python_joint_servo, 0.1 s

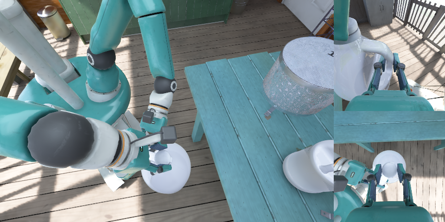R joints -34 40 71 -3 54 152, 549 120 345, 24 43 -87, 87 -49 0, 40. L joints 9 21 130 92 44 26, 493 85 252, 48 -79 -37, -86 -52 0, 17. Torso joints 534. Camera 640 82 741, -40 28 -87, 65 76 -5
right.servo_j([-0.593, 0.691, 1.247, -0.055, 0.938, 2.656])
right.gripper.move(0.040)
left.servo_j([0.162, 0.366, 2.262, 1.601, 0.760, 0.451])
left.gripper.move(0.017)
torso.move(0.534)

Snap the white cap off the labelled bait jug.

right.servo_j([-0.594, 0.687, 1.253, -0.055, 0.936, 2.657])
right.gripper.move(0.031)
left.servo_j([0.159, 0.356, 2.269, 1.610, 0.755, 0.423])
left.gripper.move(0.000)
